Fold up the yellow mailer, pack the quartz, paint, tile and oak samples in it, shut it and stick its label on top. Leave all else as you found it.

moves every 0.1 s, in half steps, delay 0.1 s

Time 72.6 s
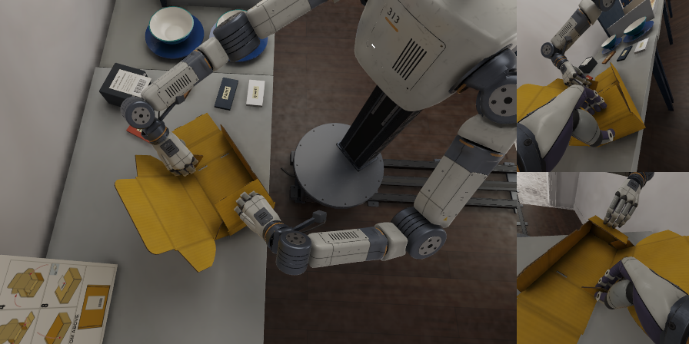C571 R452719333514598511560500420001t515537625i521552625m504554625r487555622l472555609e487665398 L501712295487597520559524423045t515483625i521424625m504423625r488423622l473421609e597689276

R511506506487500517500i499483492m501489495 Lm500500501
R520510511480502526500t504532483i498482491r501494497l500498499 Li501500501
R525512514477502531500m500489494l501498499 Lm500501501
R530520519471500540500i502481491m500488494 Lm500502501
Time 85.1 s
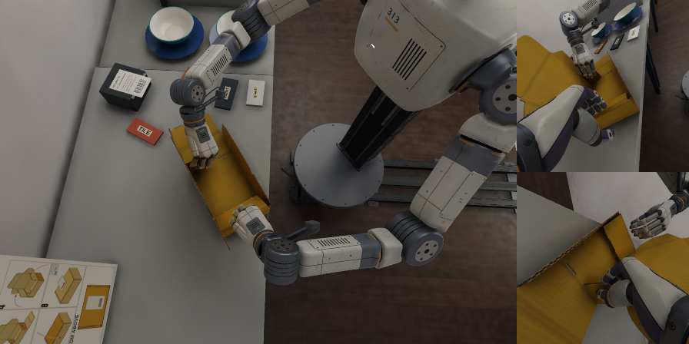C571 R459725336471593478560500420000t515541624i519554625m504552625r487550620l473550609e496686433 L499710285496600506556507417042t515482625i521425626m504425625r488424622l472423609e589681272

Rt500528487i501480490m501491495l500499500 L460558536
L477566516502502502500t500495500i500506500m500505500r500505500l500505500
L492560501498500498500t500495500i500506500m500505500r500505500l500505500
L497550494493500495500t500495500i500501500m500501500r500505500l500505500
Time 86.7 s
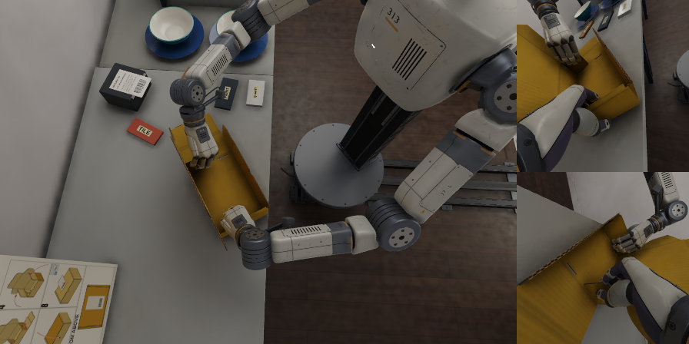C571 R459725336471593478560500420000t515541624i519554625m504552625r488549620l473550609e496686433 L491731287502600496551495414010t516459624i521436625m504433625r488433621l473434609e578682280

Rm501493496 L497496492509500506500t504468480i499519492r500505499l500503499
L502496489516500509500t504469481
L506498489518500511500l500503500
L506496487516498511500t505470482
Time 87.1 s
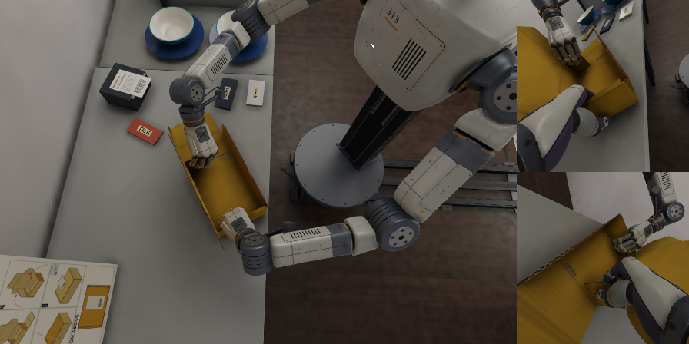C571 R459725336471593478560500420000t515541624i519554625m504551625r488548619l473550609e496686433 L490731287499600501551501414004t515455622i519437624m503435624r488435621l472434609e579682280

L504496487514498508500r500506498
L502494489511496506500
L499494494509496506500
hold
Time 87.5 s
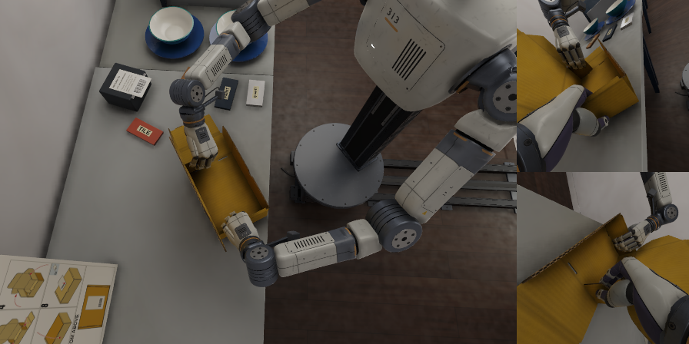C571 R459725335471593478560500420000t514541624i519553625m505552625r487550620l473550609e496686433 L491731285495599509549510413003t515456622i519438624m503436623r487436621l472434609e580683279

hold
L495504497498494498500t504471483i501517493m501505498r501504499
L494514501491494494500t503474485i501516494
L494522503484494491500t503476488i501515495m501504499
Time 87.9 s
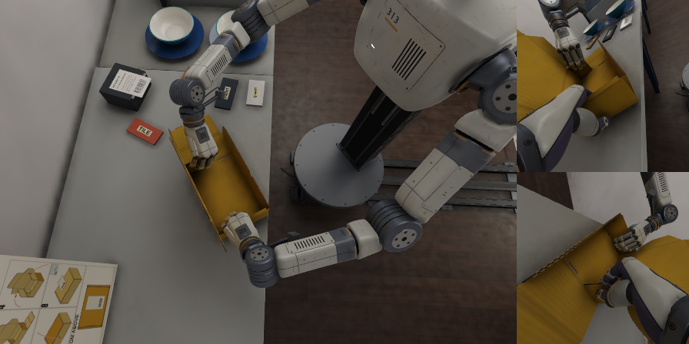C571 R459725335471593478560500420000t514541624i519553625m505552625r487551620l472550609e496686433 L492731285496600508549509413003t515455622i520438624m504436623r487436621l472434609e580682279

L495528507482496491500t502478489i500514496
L497530505486496490500t502479490i500513496m500504499r500504499l500503499
L499532504493498493500t503476488i499512496r500503499l500502500
L500530502497498494500t503476488
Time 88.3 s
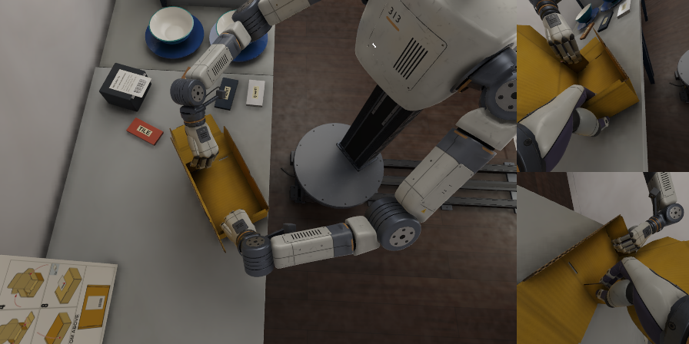C571 R459725336470593478560500420000t514541624i519553625m505552625r487551620l472550609e496686433 L491732285500600497551497414004t516457622i521439624m505437623r488436621l473436609e578681280

hold
Lt503476488i499511496m500503499
Lr500502500
Lt503477488
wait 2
R496508501t501515494i501490496m500496498r501497498
R496506501t500501500i500499500m500499500r500499500
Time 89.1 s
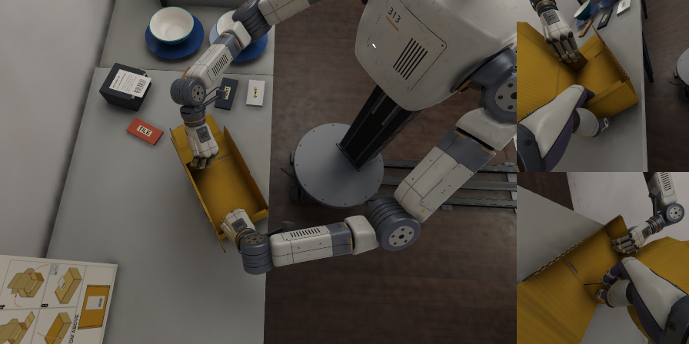C571 R459725336471593478560500420000t514541624i519553625m505552625r487550620l472550609e496686433 L491732285501600496551496414004t515457622i521439624m504437623r488436621l473436609e578681280

R496504501t500498500i499502500m500502500r500502500l499502500
R498502500t500496500i499504500m500504500r500504500l500503500
R498498500t500490499i500511500m500511500r499512501l500516501 L500528500
R498486498t500497500i502505501m500502501r500501502l499510501
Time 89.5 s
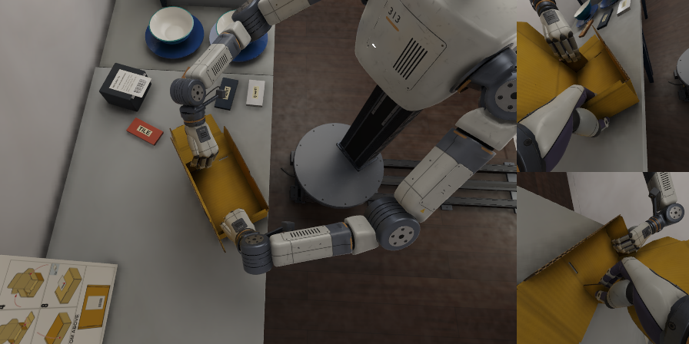C571 R459725336471593478560500420002t514538625i519556625m504555625r487553620l472552609e496686433 L491732285501600496551496414004t515457622i521439624m504437623r488436621l473436609e578682280

R505450503t500501500i502497500m500496500r500497501l500497499
R515416503500502498500t501502500i501495500m500495500r501495500l501492499
R531412494501510496500i500494500m500494500r500495499l501493499
R548432475502522489500t500499500i500495500m500495500
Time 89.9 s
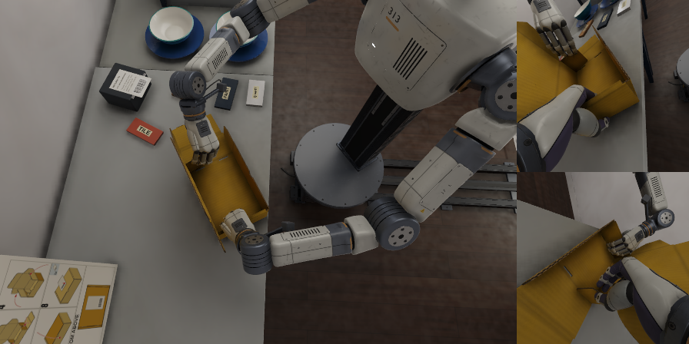C571 R461715337471593478560500420007t515535625i521558625m504555625r487554622l472555609e494683435 L491732285501600496551496414004t515457622i521439624m504437623r488436621l473436609e578681280

R567462443503544481500i500494500
R582482414503564473500t500507498i500496498m500498498
R589494397501572469500t502521493i499490496m500495497
R589498395499570470500t504532486i499486493m500492496
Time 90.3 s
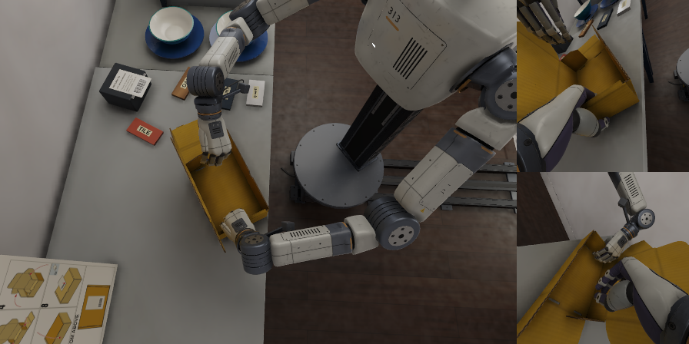C571 R474705328477596487536496407000t515535624i521551625m504550625r487551621l472553609e495685430 L491732285501600496551496414004t515457622i521439624m504437623r488436621l473436609e578681280

R587502395495562472500t504527487
R587506395490556477500t503517492i500489495m500496498
R583512398487550482500t502507497i500494498m501499500e549526420
R578518405485544484500t500498501i500498500m500501501e550520430
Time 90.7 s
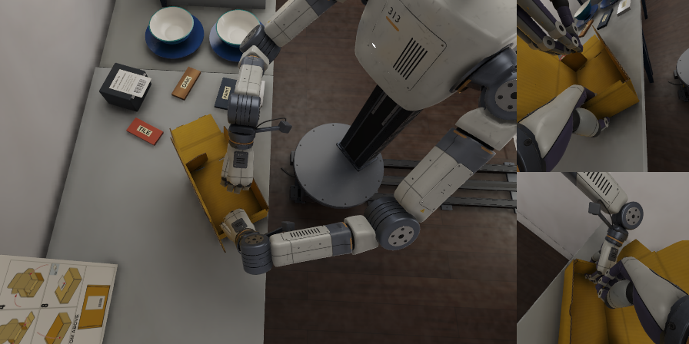C571 R493705308490599491493490401000t515545622i521552625m504548624r487551621l472553609e504692411 L491732285501600496551496414004t515457622i521439624m504437623r488436621l473436609e578681280

R551524432490530490500t500496501i499500500m500501501
R526530465495514495500i500499500
R504534487498506498500
R497536494
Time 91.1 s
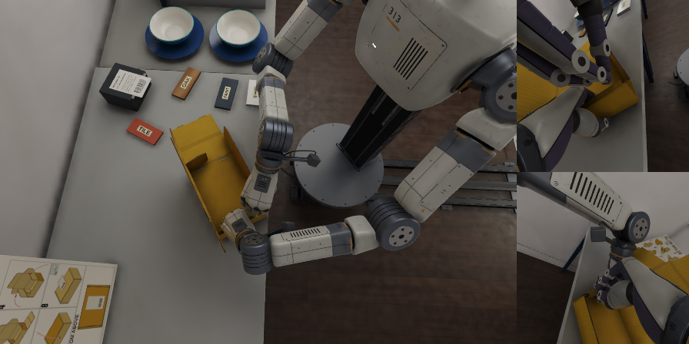C571 R505709294495599486471485406000t515541623i521552625m504549625r487551621l472553609e512696401 L491732285501600496551496414004t515457622i521439624m504437623r488436621l473436609e578681280

R494536499t501512495i499493497m501497498
R494532499t503525488i498486493m501494496
R494530499t503525488i498486493m501493496r500496500l500496500
R493532495t502518492i499490496m500495498
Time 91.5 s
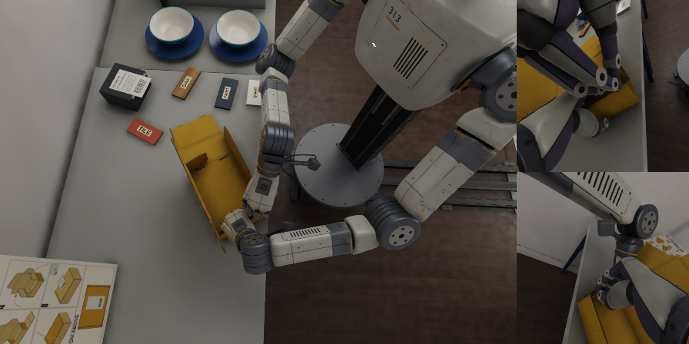C571 R505713294495599484470484406000t515543622i521550625m504548624r487551621l472553609e514697402 L491732285501600496551496414004t515457622i521439624m504437623r488436621l473436609e578681280

Rt501508497i500494498m500498499
R489530496t500499500i500498499m500499500
Rt500498501i499498499
Rm500499500
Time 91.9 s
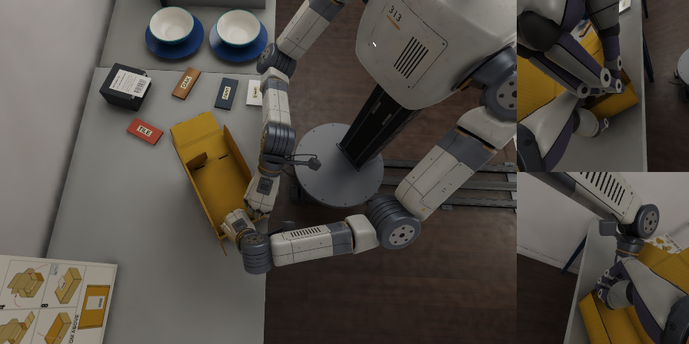C571 R506713294495599484470483406000t515545621i522552625m504548624r487547621l472549609e514698402 L491732285501600496551496414004t515458622i521439623m504437623r487436621l473436609e578681280

Rt500500501i499497499
hold
Ri499496499
R493518497t500499502i499498499m500501500r500502501l500502500
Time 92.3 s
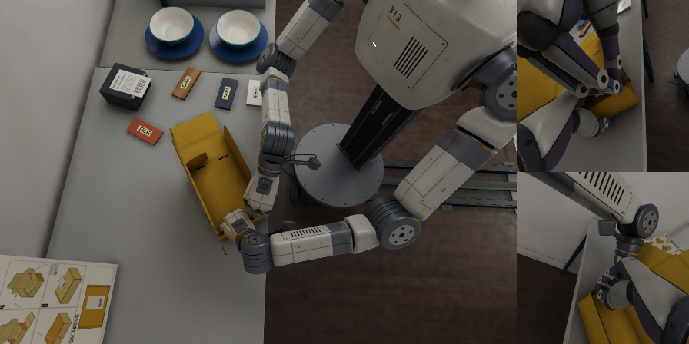C571 R506713294495599484470483406000t515544621i522553626m504548625r487547621l472549609e514698402 L491732285501600496551496414004t515458622i521439623m504437623r487436621l473436609e578681280

R500496500t500492503i500505500m500509501r500510501l498508501
R502482510499508496500t500484503i500515501m500519502r499516501l499517501
R501476526491520494500t501482502i500514500m500514500r500516500l500518500e507512525
R491484550484538489500i500510500m500511500r501509499e506520554
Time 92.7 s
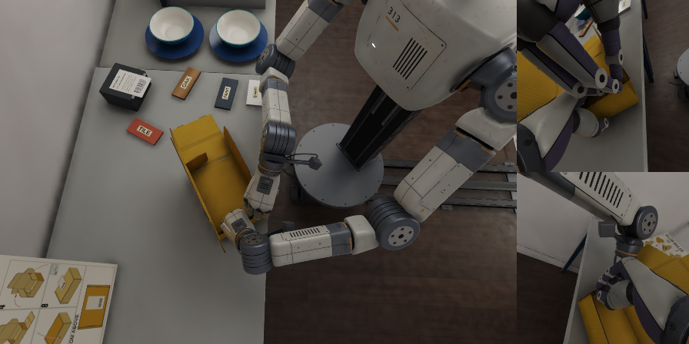C571 R506712295495599485468484407006t515537624i521558626m504557626r487556622l471557610e514698402 L491732285502600496551496414004t515457622i521440623m504437623r487436621l473436609e578681280

R484494568477556484500m500505499r501507499l501506499e515528574
R482502570474562482500e537534573
R480504558477556484500e551536558
R480524536484538491500l500501500e546528541
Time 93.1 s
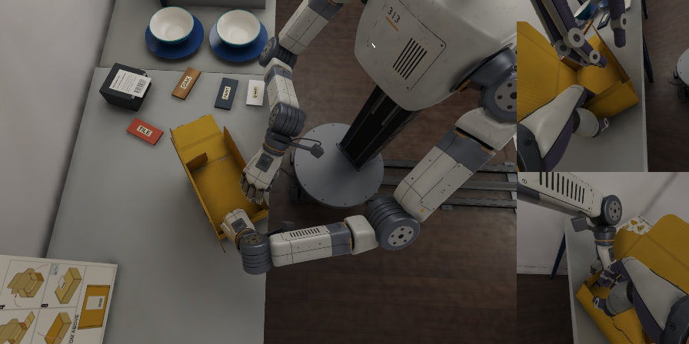C571 R505709307497596471438476425028t515525624i521568626m504568625r488568621l472570609e518703414 L491732285502600496551496414004t515457622i521439623m504437623r487436621l473436609e578681280

R480554512493518495500e532518529
R481564495500506498500e515508518
R480544489
R477520486
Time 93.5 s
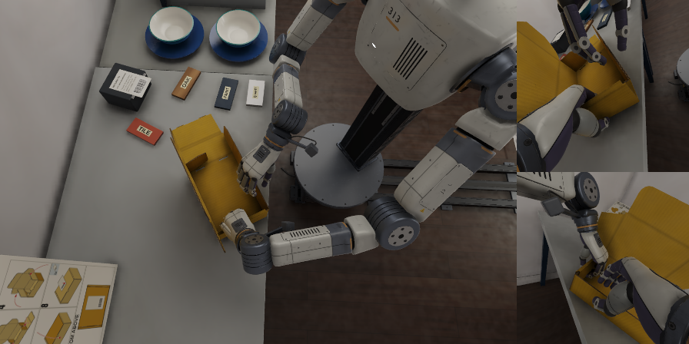C571 R502716311496594465425474439028t515525624i521568626m504569625r488569621l472571609e525707421 L491732285501600496551496414004t515457622i521439623m504437623r487436621l473436609e578681280

R473508485
R473504487
R480502489
R486502492t499503500
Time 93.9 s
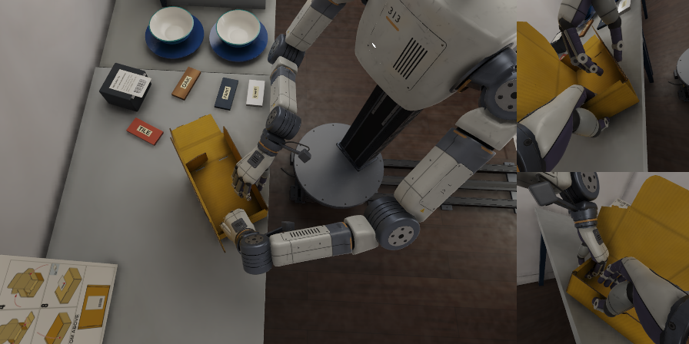C571 R498718309496594465425474439030t516523624i521568626m504569625r488569621l472571609e523706419 L491732285501600496551496414004t515457622i521439623m504437623r487436621l473436609e578681280

hold
Rt499505500
Rt499506499
Rt499507499
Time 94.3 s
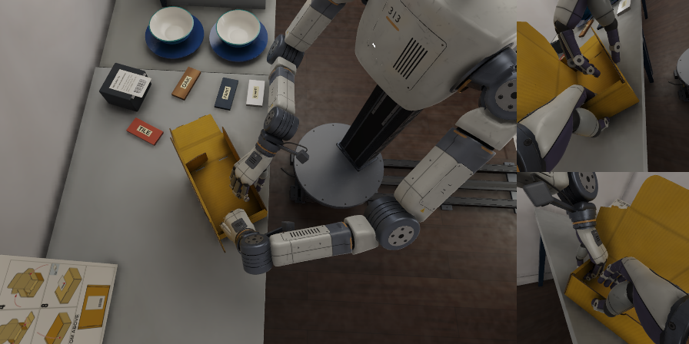C571 R497718308496594465425474439032t516522625i521568626m504569625r488569621l472571609e523706419 L491732285501600496551496414004t515457622i521439623m504437623r487436621l473436609e578681280

R493506497t499507499
Rt499507499
Rt499508499
hold
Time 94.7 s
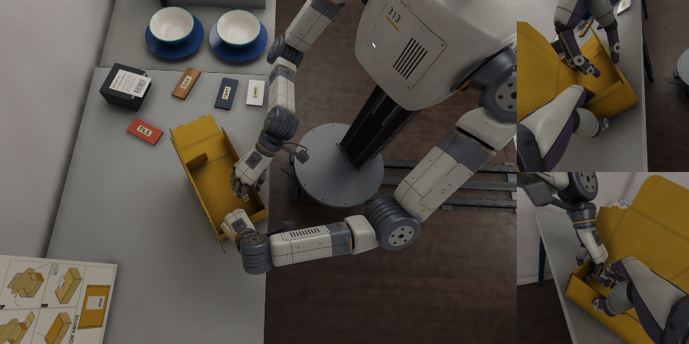C571 R497718308496594465425474439030t515523625i521568626m504569625r488569621l472571609e523706419 L491732285501600496551496414004t515457622i521439623m504437623r487436621l473436609e578681280

R493502497
R500488502t499508498
R509470503t499505499i500493500m500495500r500496500l500495500
R509450492502496502500t500502499
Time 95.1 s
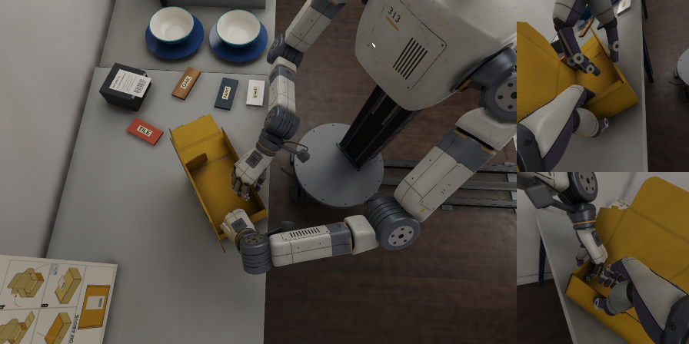C571 R497716309496594466425474439027t515526624i521568626m504569625r488569621l472571609e523706419 L491732286501600496551496414004t515457622i521439623m504437623r487436621l473436609e578681280

R506440477509488503500t501499500i500493499m500495500r500496500l500495500e450470460
R516458444526468508500i500493499m500495500r500496500l500495500e421444431
R528486420539452511500t500498501i500494500m500495500r500496500l500495500e424430404
R531506421539452511500m500495500r500496500l500495500
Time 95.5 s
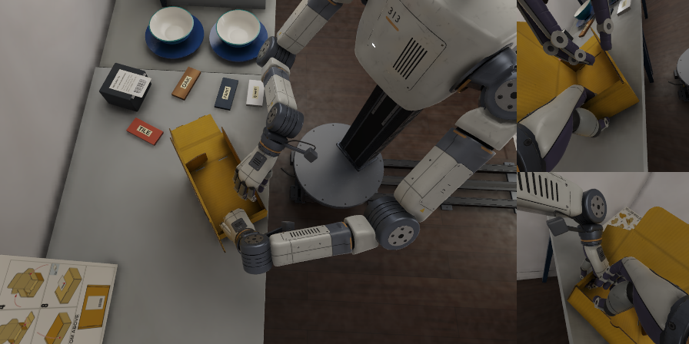C571 R501707303496597475436478427018t515526624i521558625m504561625r488563621l472564609e514701412 L491732286502600496551496414004t515457622i521439623m504437623r487436621l473436609e578682280

R522514443528466507500i500495500m500495500r500496500l500495500
R511522470515480503500i500494500m500495500r500496500l500495500
R502530487m500495500r500496500l500495500
R495534497m500495500r500496500l500495500
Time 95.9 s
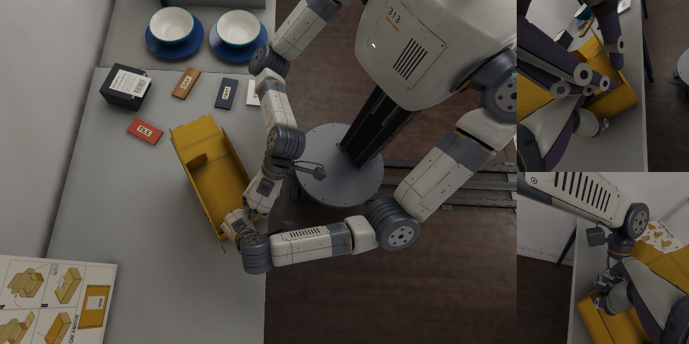C571 R505710293495599491454489412014t515525625i522552626m504555625r488558621l472557609e509692397 L491732286501600496551496414004t515457622i521439623m504437623r487436621l473436609e578681280

R494536499t501509498i499496498m500499499r500494500
R494534499t502521495i499492496m500497498
R496538503t500507500i500501500m500499501
R496542503t500502500i500502501m500502501r500498500l500499500
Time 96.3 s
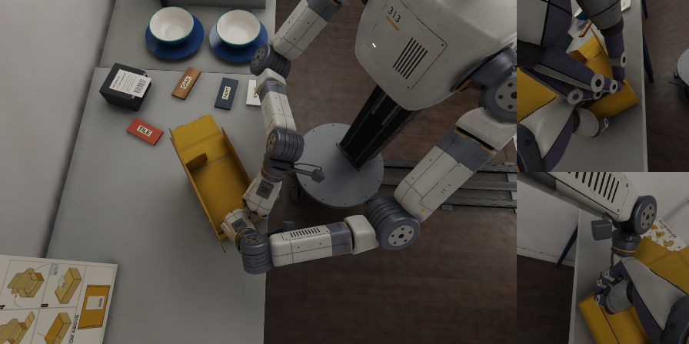C571 R505713293494599489454488412000t515534623i521545623m504552623r487552621l472553609e510693398 L491732286501600496551496414004t515457622i521439623m504437623r487436621l473436609e578681280

R494544503t501505499i500499500m500500501r500499500
R494546501t501507498m500499501
R494544501t501508498i500497499m500498501
Rt501509498i499497499m500497501l500501500
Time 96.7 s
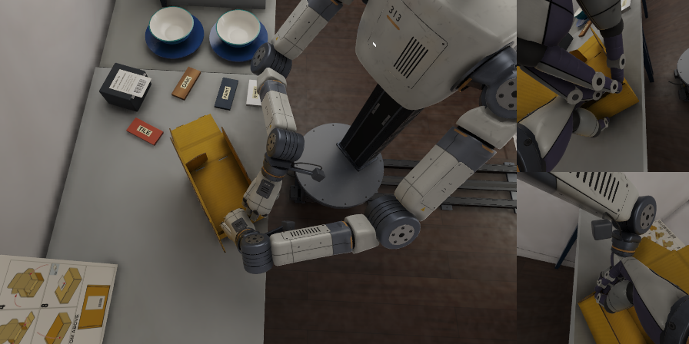C571 R505713293494599489454487412000t515535623i521547624m504552623r487551621l472552609e510693399 L491732286501600496551496414004t515457622i521439623m504437623r487436621l473436609e578681280

hold
Rt501511497i499496498
Rt501512497m501496500
Rt502513496i500495498
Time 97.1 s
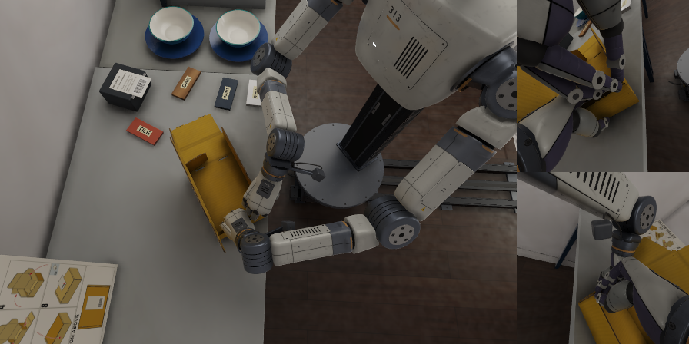C571 R505713293494599489454487412000t515535623i520546624m504552624r487551621l473553609e510693399 L491732286501600496551496414004t515457622i521439623m504437623r487436621l472436609e578681280

R492548499t502514495
R489552498t502514495i500494497m500497500
R485552495t501513495i499492496 L500528500
R483552495t501513496
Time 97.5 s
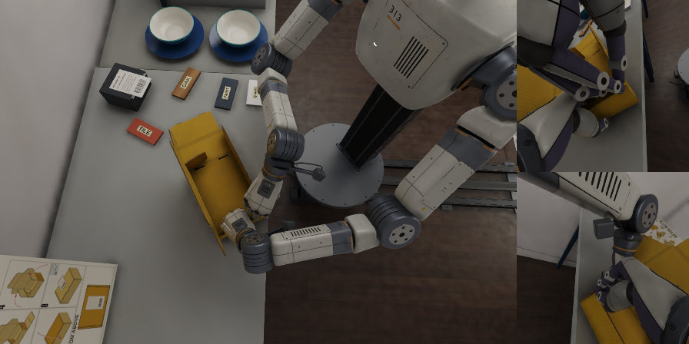C571 R506714293495599489454488412000t516540621i521548625m504548623r487551621l473553609e510694399 L491732286501600496552496414004t514458622i520439623m504437623r487436621l473436609e578681280

R481554497t501514495i498488495m500498499r500496500l500496500
Rt501515495
Rt502516495i499487495
Rt502517494i499486494 Li500509497m500502499r500503499
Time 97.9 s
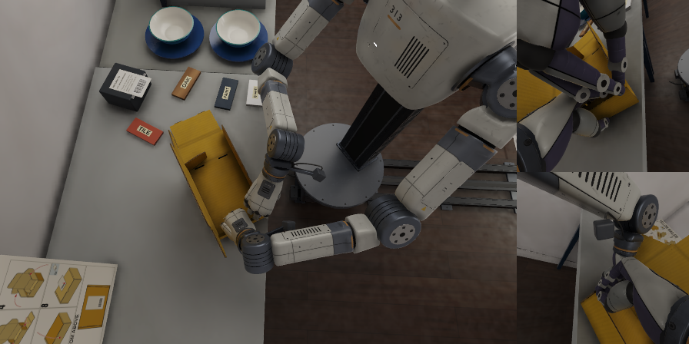C571 R506714293496599488455488412000t515540621i520548625m504547623r487547621l472550609e510694399 L491732286501600496552496415005t514458622i520440623m504437623r487436621l473437609e578681280

Rm500498499
Rt501518493
Rt501519492i495486493
R480550500m500498499
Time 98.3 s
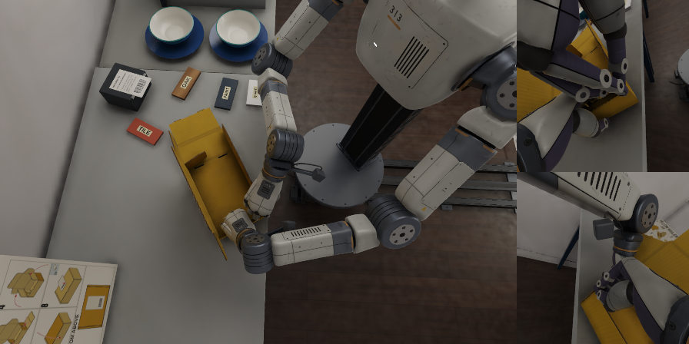C571 R506714293496599488455488412000t518542621i524548625m504546623r487547621l473549609e510694399 L491732285501600496552496414005t514458623i520440623m504437623r487437621l473437609e578681280

R482538501t501520491i495485493
R482522503
R483500505t501512496i498491496m500504501r499506501l499505501
R485478509500504500500t500497501i498507500m499514502r499515501l498513501
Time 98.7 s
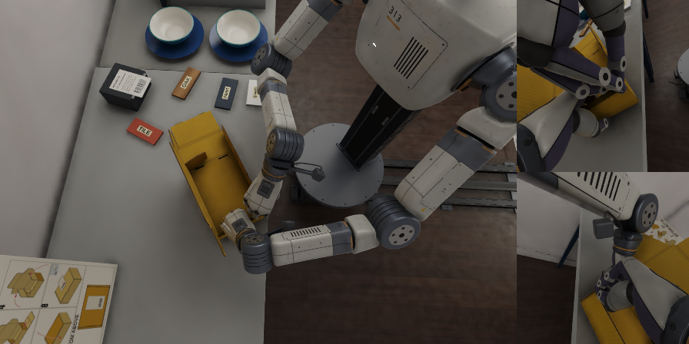C571 R506714294496599490454489412000t516541621i523547625m504545622r487547621l473550609e510694399 L491732286501600496551496414004t514458622i520440623m504437623r487437621l473437609e578682280

R479470528487518498500t500486503i500519501m500518503r499518500l499520500
R473478554474534492500t500484503i500515500m500516502r501512499l500515500e508528568
R465494575463548488500i500514500m500511501r501509500l501508499e530546596
R463502578461552487500r501505500l501503499
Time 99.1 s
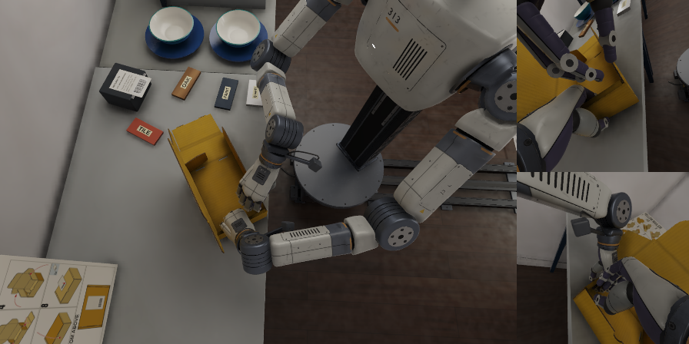C571 R502709301496598480441482421020t515528624i522563625m504565625r487565621l472569610e510696405 L491733286501600496551496414004t515457622i521440623m504437623r487436621l473436609e578682280

R475506551472536491500i499504500
R487504521487516496500
R496504499
hold
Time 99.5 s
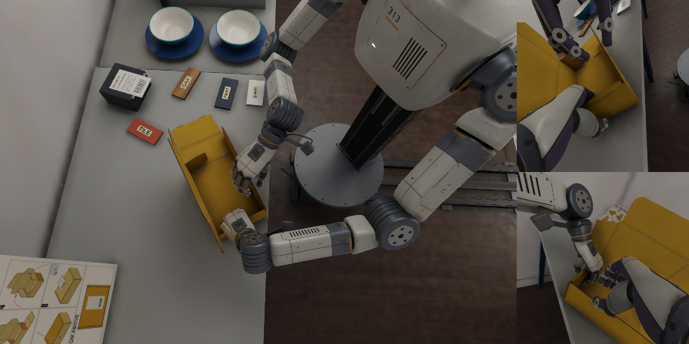C571 R498708309495593465425473439028t515525624i521568625m504569625r488569622l472571609e517703418 L491733286502600496551496414004t515457622i521440623m504437623r487436621l473436609e578681280

hold
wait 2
R495506495
hold
hold
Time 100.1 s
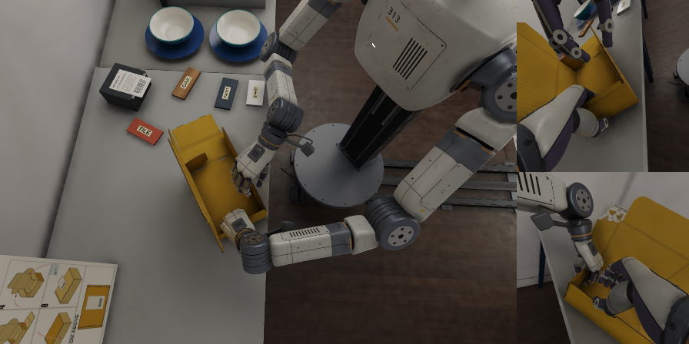C571 R498709309495594465425473439028t515525624i521568625m504569625r488569622l472571609e517703418 L491733286502600496551496414004t515457622i521440623m504437623r487436621l473436609e578681280

hold
R484504501501472504500t500494500i500506500m500505500r500506500l500506500
R470504503499444508500t500492500i500508500m500508500r500509500l500509500
R459504507500426510500i500507500r500507500
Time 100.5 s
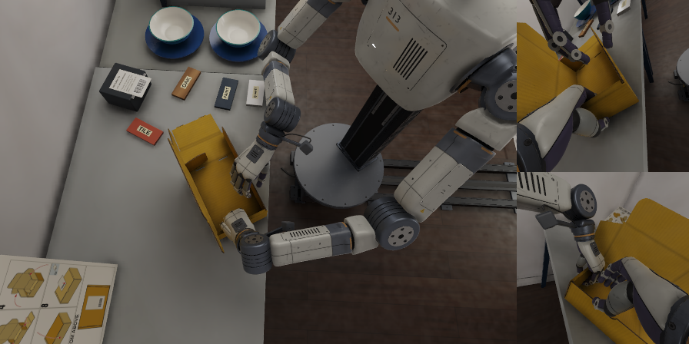C571 R497709309497594465433472431034t515522624i521572625m504571625r488572622l472574609e515702419 L491733286501600496551496414004t515457622i521439623m504437623r487436621l473436609e578681280

R459504507500424510500t500496500l500503500
R461504507499426508500
R463504507497428509500
R462502505497432509500
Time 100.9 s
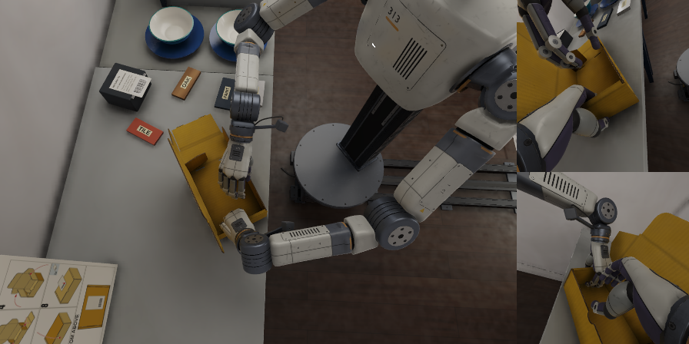C571 R491710311508594467477469408044t515517624i521577625m504577625r488577622l472579609e498688430 L491733286501600496551496414004t515457622i521439623m504437623r487436621l473436609e578681280

R462502505497438509500
R472500501497456505500
R484502499498478502500
hold
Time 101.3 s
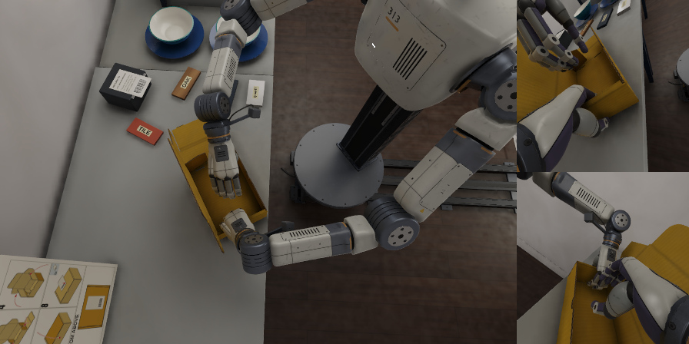C571 R486709312515594469512467406045t515517624i521577625m504577625r488577622l472579609e488676429 L491733286502600496551496414004t515457622i521440623m504437623r487436621l473436609e578681280

hold
R498504498
R500502498502504498500t500506500i500495500m500495500r500495500l500494500 Lt503480491i500508498m500502500
R507500495506520497500 Lt503483493i500506499m500501500r500502500
R515496491510536498500t500506500i500495500m500495500r500495500l500494500 L502524500t502485494i500505499m500500501
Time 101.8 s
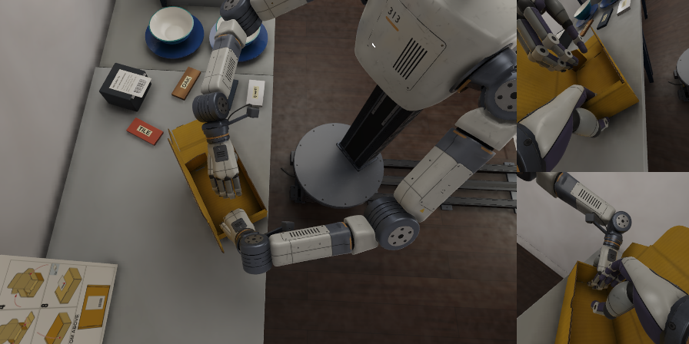C571 R486709312515594469512468406042t515518624i521576625m504575625r488576622l472578609e488676429 L491733286501600496551496414004t515457622i521440623m504437623r487436621l473436609e578681280

R522492486512548498500t500505500i500495500m500495500r500495500l500495500 Lt502487495i500504500
R524490486512554498500t500504500i500495500m500495500r500495500l500495500 L502522500t502488495i500503500m500499500
R527490483512560498500t500504500i500495500m500495500r500495500l500495500 Lt502488496m500499501
R527492479510562500500t500504500i500495500m500495500r500495500l500495500 Lt502489496i499502500
